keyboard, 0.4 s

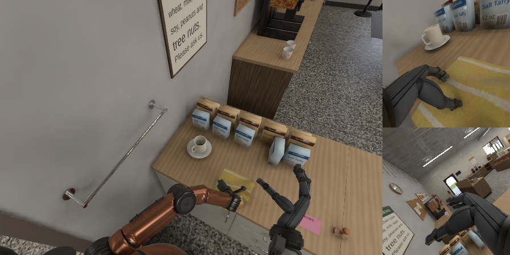R 186 447 197, -29 -5 96, 95 -10 28, 81, tips 13 -10 103, 18 89 104, 3 90 105, -11 90 102. L 143 1132 435, 33 91 27, 64 0 -77, 56, tips 13 -5 105, 20 -74 105, 6 -73 105, -8 -34 56. Camera 1147, -5 78 62, 100 6 0

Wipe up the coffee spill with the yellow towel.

L> a3 w1 z3 middle 0 -1 0
